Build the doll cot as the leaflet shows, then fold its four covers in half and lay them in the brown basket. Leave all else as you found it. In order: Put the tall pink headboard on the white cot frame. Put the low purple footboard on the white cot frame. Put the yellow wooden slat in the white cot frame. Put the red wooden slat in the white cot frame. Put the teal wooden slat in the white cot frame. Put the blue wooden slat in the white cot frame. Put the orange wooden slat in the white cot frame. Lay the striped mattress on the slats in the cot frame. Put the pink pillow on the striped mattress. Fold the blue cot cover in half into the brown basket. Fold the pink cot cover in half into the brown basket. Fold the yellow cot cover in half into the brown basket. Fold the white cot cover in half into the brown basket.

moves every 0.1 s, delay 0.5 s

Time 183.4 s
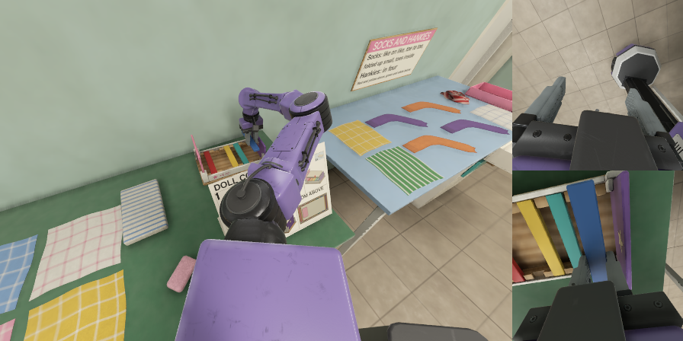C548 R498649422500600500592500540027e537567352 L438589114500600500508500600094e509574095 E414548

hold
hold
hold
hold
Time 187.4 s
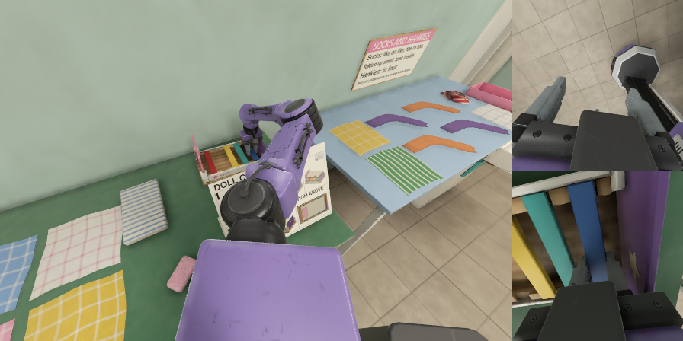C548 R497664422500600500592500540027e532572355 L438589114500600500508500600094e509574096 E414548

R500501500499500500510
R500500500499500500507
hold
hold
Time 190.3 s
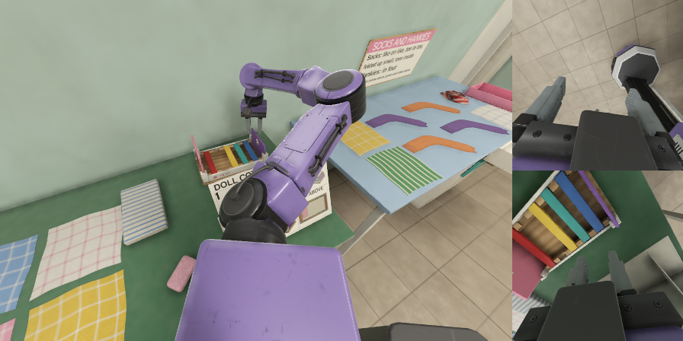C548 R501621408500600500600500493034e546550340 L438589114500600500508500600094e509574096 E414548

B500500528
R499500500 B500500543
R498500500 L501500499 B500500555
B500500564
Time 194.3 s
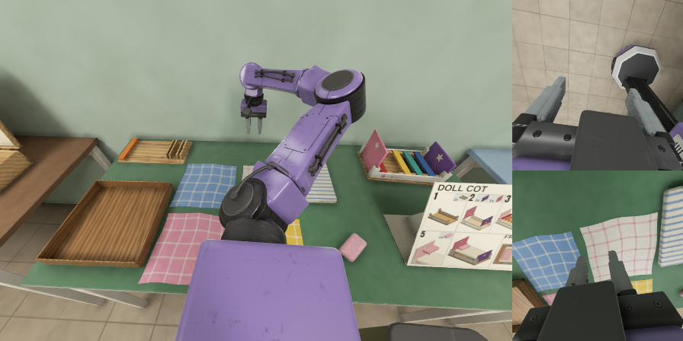C548 R501622408500600499600500492034e550550339 L438589114500600500508500600094e513574095 E414548

B570500498
B568500499
B565500499
B562500499
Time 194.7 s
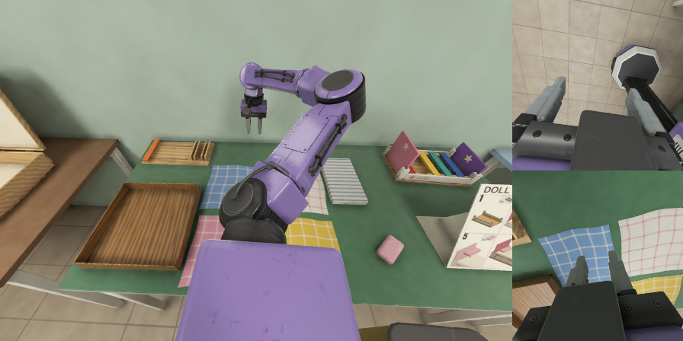C548 R501622408500600499600500492034e550550339 L438589114500600500508500600094e513574095 E414548

B558500499
B555500499
B551500499
B547500499
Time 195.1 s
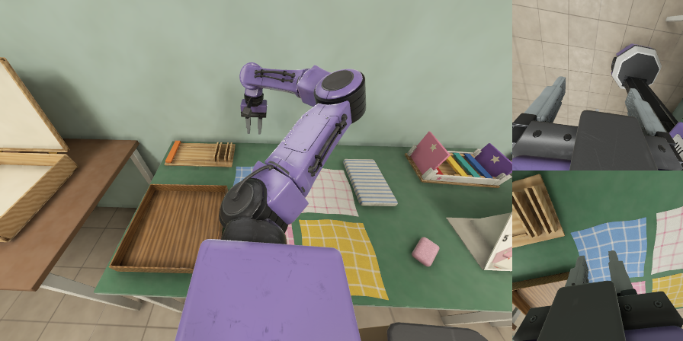C548 R501622408500600499600500492034e550550340 L438589114500600500508500600094e513574095 E414548

B542500499
B537500499
B533500500
B528500500
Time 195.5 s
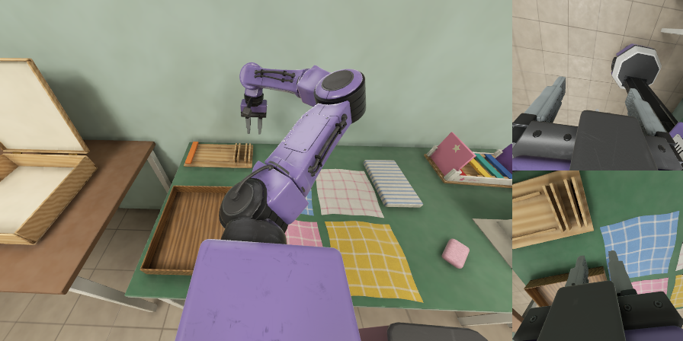C548 R501622408500600499600500492034e549550340 L438589114500600500508500600094e512574095 E414548

B522500500
B517500500
B512500500
B506500500
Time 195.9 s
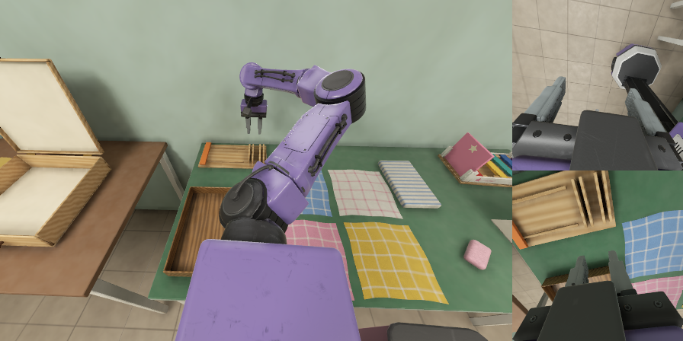C548 R501622408500600499600500492034e548550340 L438589114500600500508500600094e512574095 E414548

hold
hold
R487509504
R471519508500499500500
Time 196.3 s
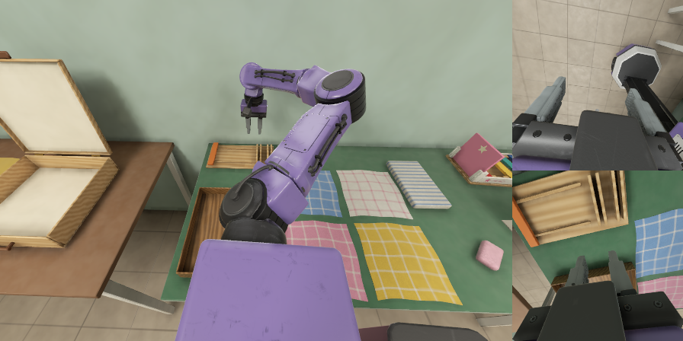C548 R501622408500600499600500492034e547550340 L438589114500600500508500600094e510574095 E414548

R459526511
R456528512500498500500
R457528511
R458528511
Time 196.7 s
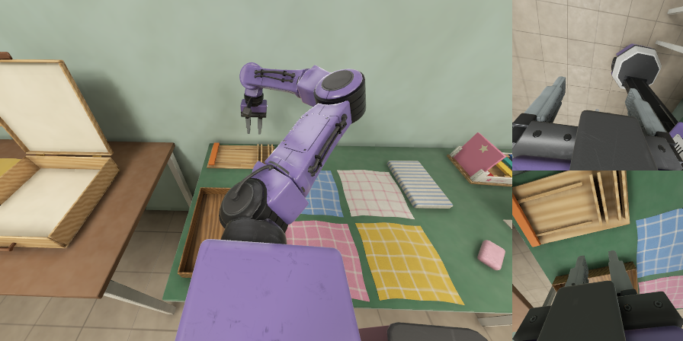C548 R501622408500600499600500492034e546550340 L437589114500600500508500600094e509574096 E414548

R458527511501499500500
R457527511501498500500
R456528511
R457528511501498501500
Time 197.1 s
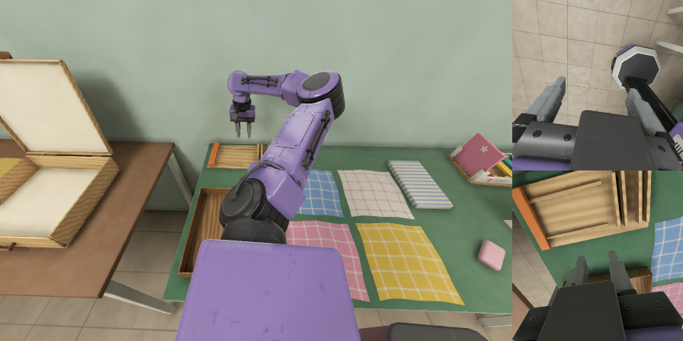C548 R488630412500600499600499494034e539553347 L438589114500600500508500600094e510574095 E414548

R457528512
R457527512
R457527512501499500500
R459528511501498500500
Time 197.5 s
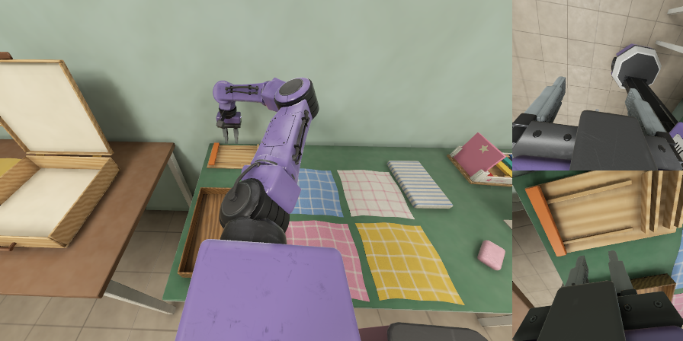C548 R473640416501600499600499495034e527560355 L438589114500600500508500600094e509574096 E414548

R471528508
R484528504
R496528501
R500526500
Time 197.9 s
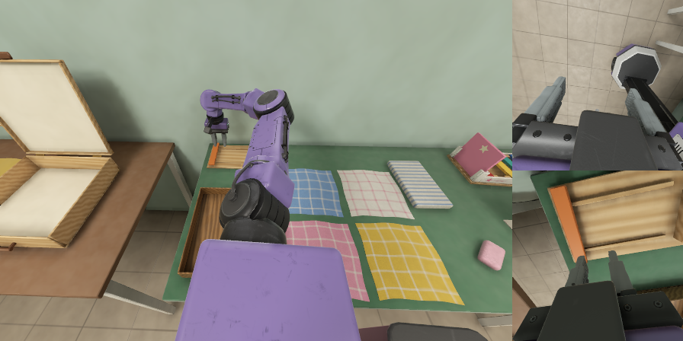C548 R459649420500600499600500497034e514569360 L438589114500600500508500600094e509574096 E414548

R501519500
hold
hold
hold
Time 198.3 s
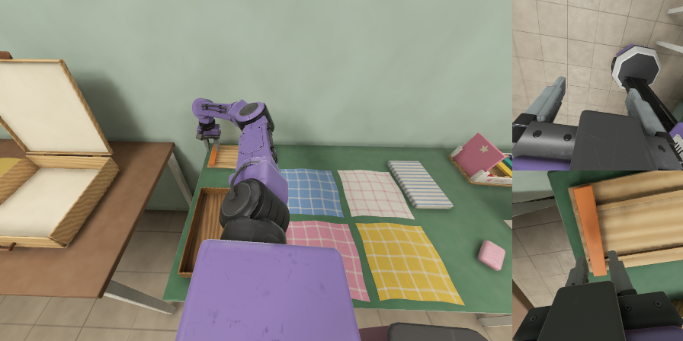C548 R450659422500600499600500498034e502578362 L438589114500600500508500600094e510574095 E414548

hold
hold
R498501500500501500500
R496503500500502500500
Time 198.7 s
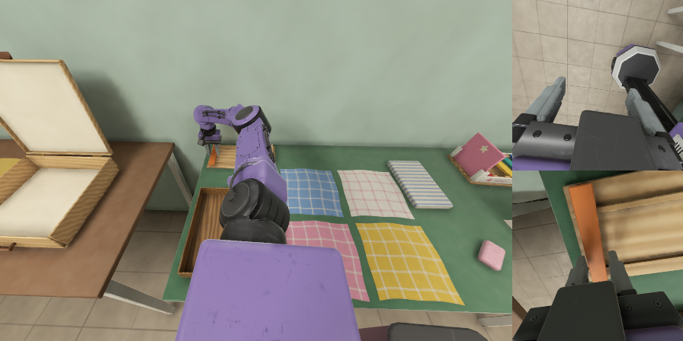C548 R450665422500600500600500498034e500581361 L438589114500600500508500600094e509574095 E414548

R496506500
R498509500
R499512500
R500512500
hold
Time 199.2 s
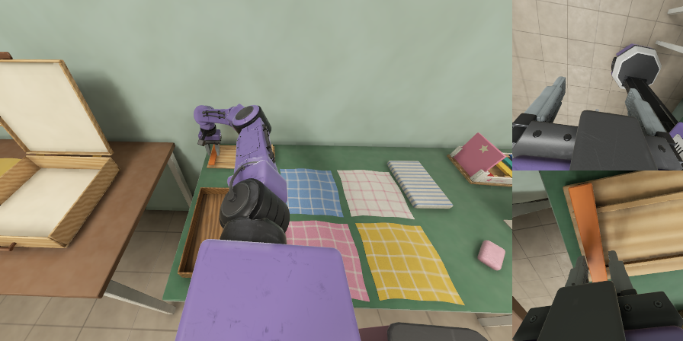C548 R450665422500600500600500498034e499581362 L438589114500600500508500600094e509574096 E414548

R500504500
hold
hold
hold
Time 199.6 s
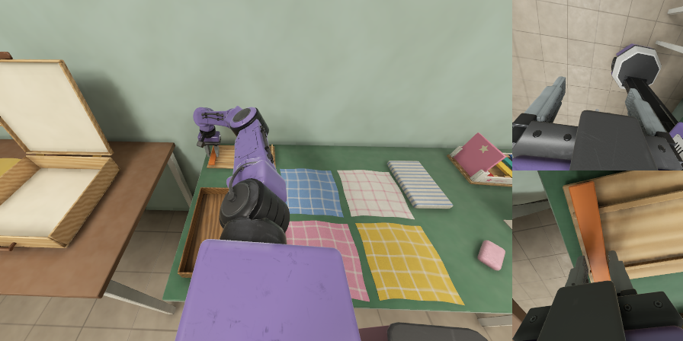C548 R449667422500600500600500497034e498583361 L438589114500600500508500600094e509574096 E414548

R500500500500501500495
hold
R500500500500500500495
hold
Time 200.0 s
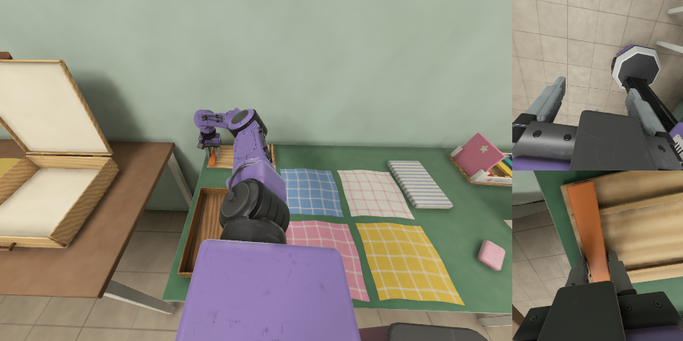C548 R449670423500600500600500497034e497584361 L438589114500600500508500600094e509574096 E414548

hold
hold
R500499500500500500495
hold
R500499500500500500504
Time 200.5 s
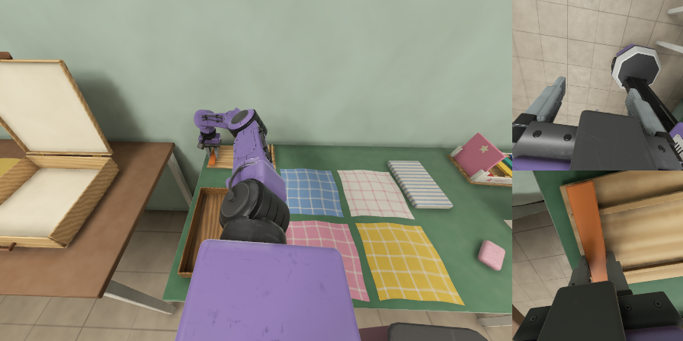C548 R449670423500600500600500496027e497584361 L438589114500600500508500600094e509574096 E414548

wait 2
R500489500
R500478500
R500470500
R503468499
R514468495500501500500
R528468492
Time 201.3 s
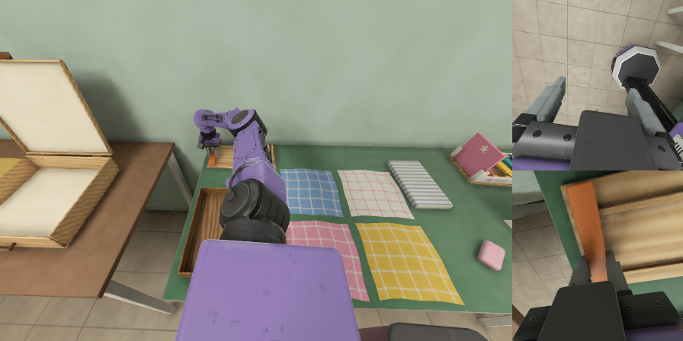C548 R449670423500600500600500496027e497584361 L438589114500600500508500600094e509574096 E414548

R539468489
R544469487e545466491
R545469487499501500500
R544469487
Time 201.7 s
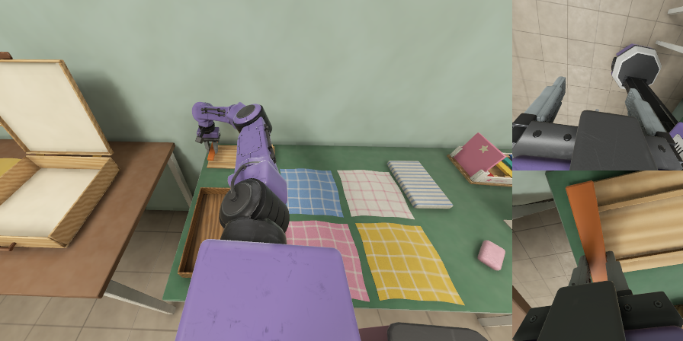C548 R449660422500600500600500496027e500580362 L438589114500600500508500600094e509574096 E414548

R543469487499501500500
R544469487499501500500
R544469487
R545469488499501500500
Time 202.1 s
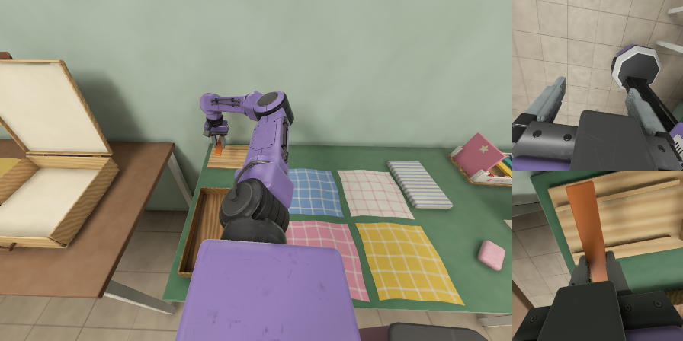C548 R462650419500600501600500496027e514570360 L438589114500600500508500600094e509574096 E414548

R544469488
R544469488499501499500
R544470487499501499500
R542471488
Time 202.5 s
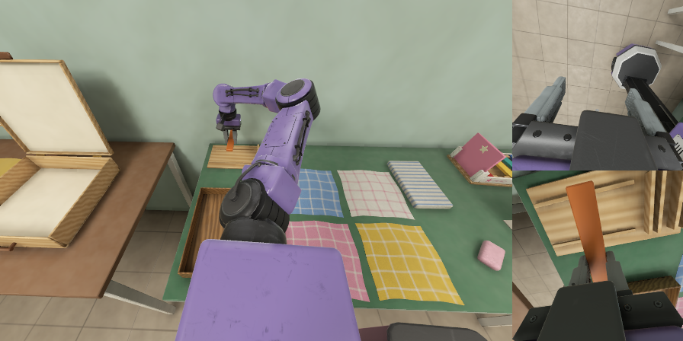C548 R477639414499600501600501494027e528560354 L438590114500600500508500600094e509574095 E414548

R530480491500501500500
R516489496
hold
hold
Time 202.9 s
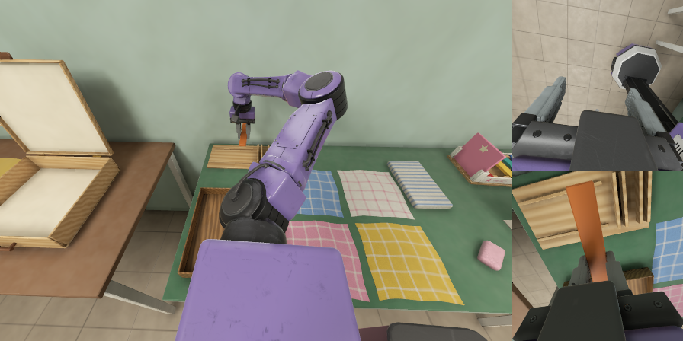C548 R492628410500600500600500493027e539553346 L438590114500600500508500600094e509574096 E414548

hold
hold
B499500500
B495500500
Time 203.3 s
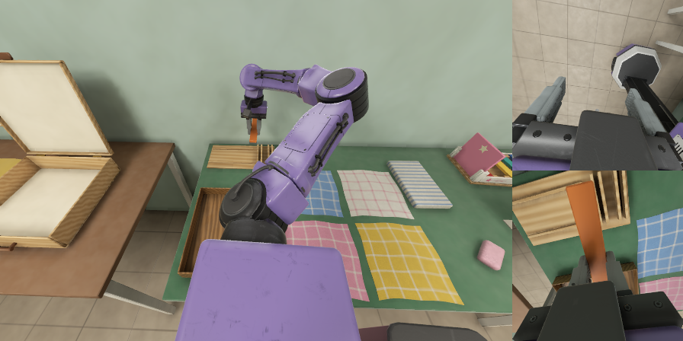C548 R501622408500600501600500492027e546549339 L437590114500600500508500600094e509574096 E414548

B490500500
R501500500 B483500500
B477500501
B472500501
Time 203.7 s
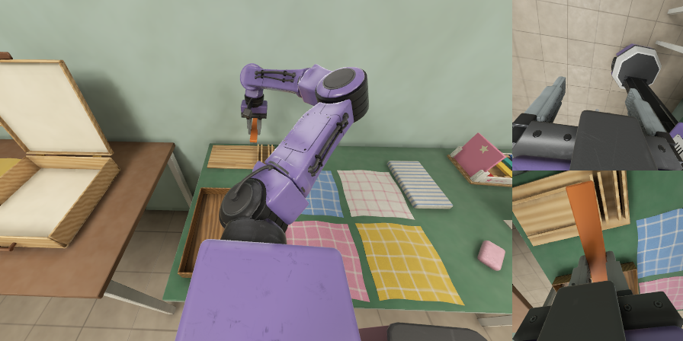C548 R501622408500600500600500492027e546549339 L438590114500600500508500600094e509574095 E414548

B467500501
B461500502
B456500502
B452500502
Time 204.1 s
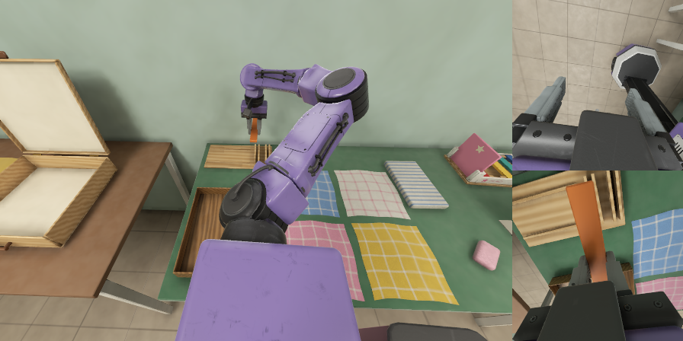C548 R501622408500600500600500492027e546549339 L438590114500600500508500600094e509574096 E414548

B448500502
B443500502
B439500503
B436500503
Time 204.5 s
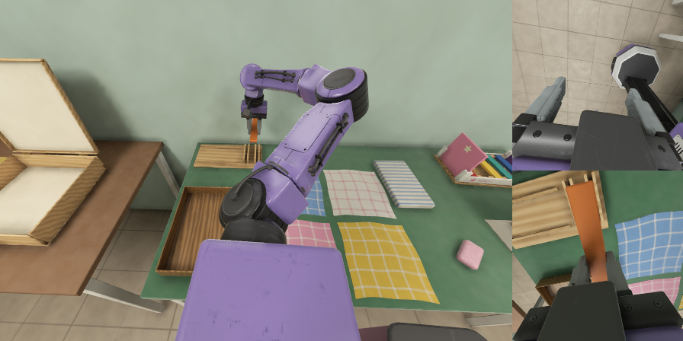C548 R501622408500600500600500492027e545549339 L438590114500600500508500600094e507574096 E414548

B433500503
B431500502
B429500503
B427500503
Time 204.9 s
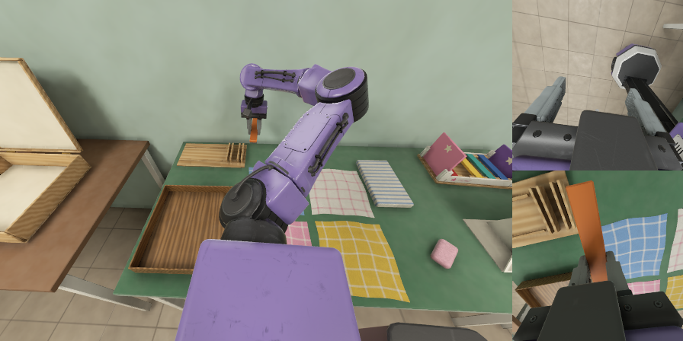C548 R501622408500600500600500492027e543549339 L438590114500600500508500600094e506574096 E414548

B426500503
B425500503
B425500503
B425499503
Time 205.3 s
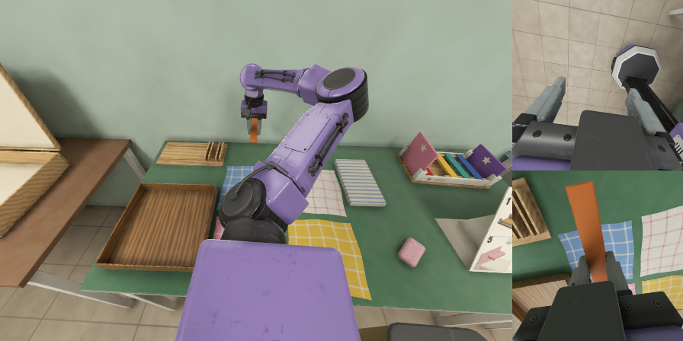C548 R501622408500600500600500492027e543549339 L438590114500600500508500600094e505574096 E414548

B426499503
B427500502
B428500500
B430500502
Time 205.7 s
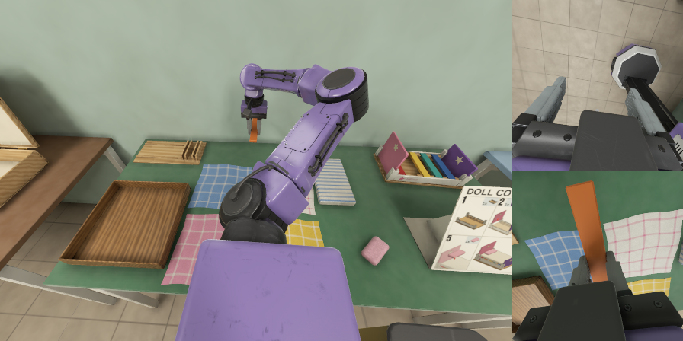C548 R501622408500600500600500492027e542549339 L438590114500600500508500600094e505574096 E414548

B432500503
B435500502
B439500502
B443500503
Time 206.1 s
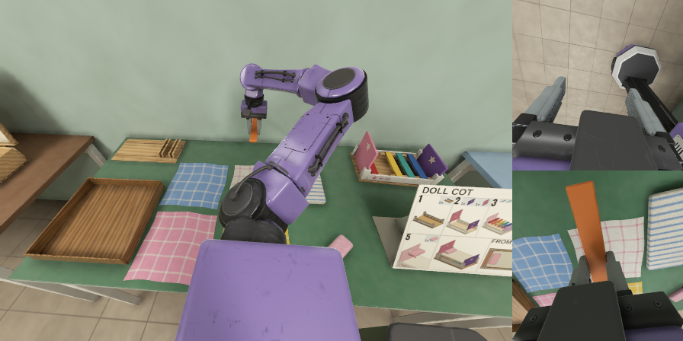C548 R501622408500600501600500492027e542549339 L438590114500600500508500600094e505574096 E414548

B447500503
B451500502
B455500501
B460500501
